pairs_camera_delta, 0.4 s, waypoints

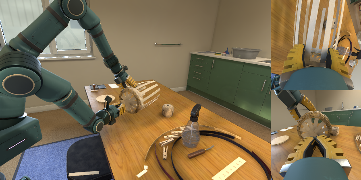R -77 87 803, 52 -30 80, 85 13 -51, 0. L -33 -13 920, 54 77 34, 74 -23 -63, 54. Camera 1244, 2 -94 -35

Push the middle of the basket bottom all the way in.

R: position x=+1 y=+0 z=+2 rotation rx=-0.1 ry=+0.0 rz=+0.0 | L: position x=-6 y=+6 z=-20 rotation rx=-3.7 ry=-0.2 rz=-5.7 grip=-9
